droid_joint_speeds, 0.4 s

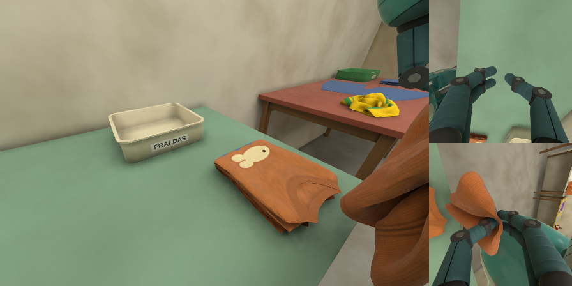R joints 9 129 -10 144 -38 84 42, 84 -314 237, -66 9 -75, -74 11 67, 0, tips 0 -12 144, 12 3 146, -12 5 147. L joints 99 91 -91 112 -77 79 43, 404 356 201, 0 0 -100, 100 7 0, 14, tips 0 16 146, 12 -15 147, -12 -15 147. Torso joints 483. Base. Head -46 31. Camera 171 -64 261, 60 -61 -52, -72 -70 0

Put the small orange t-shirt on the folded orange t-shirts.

[-0.58, -0.11, 0.43, -0.09, -0.13, -0.04, 0.08, 1.00, 0.000, 0.000, 0.000, 0.000, 0.000, 0.000, 0.000, 0.000, 0.000, 0.00, 0.00, 0.00, 0.00, 0.00, 0.00, 0.00, 0.89, 0.000, 0.000, 0.000, 0.000, 0.000, 0.000, 0.000, 0.000, 0.000, 0.000, 0.000, 0.000, 0.000, 0.00, 0.00]
